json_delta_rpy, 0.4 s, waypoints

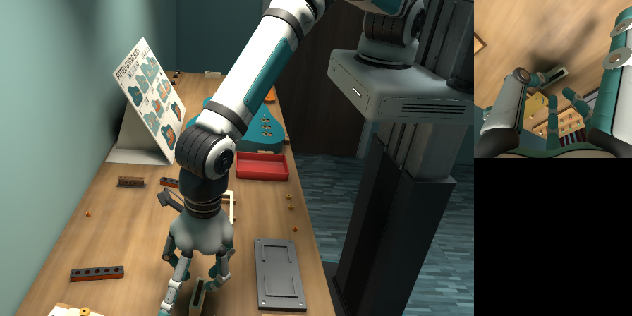R 525 465 64, 0 0 -100, -98 20 0, 35, tips 0 -25 146, 113 -37 129, 15 21 146, -15 20 147, -113 -37 129. Base. Camera 544 986 600, -11 -87 -49, -99 9 7

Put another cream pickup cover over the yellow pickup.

{"arm": {"position": {"x": -0.3, "y": 2.1, "z": -38.5}, "thumb": {"thumb_x": 0.0, "thumb_y": 0.1, "thumb_z": 0.0}, "index": {"index_x": 0.8, "index_y": -0.7, "index_z": -0.8}, "middle": {"middle_x": 0.4, "middle_y": 0.4, "middle_z": 0.3}, "ring": {"ring_x": -0.4, "ring_y": 0.4, "ring_z": 0.3}, "little": {"little_x": 0.7, "little_y": 0.2, "little_z": 0.2}}, "base": {"forward": 0.0, "left": -0.1, "turn_left": 0.0}}
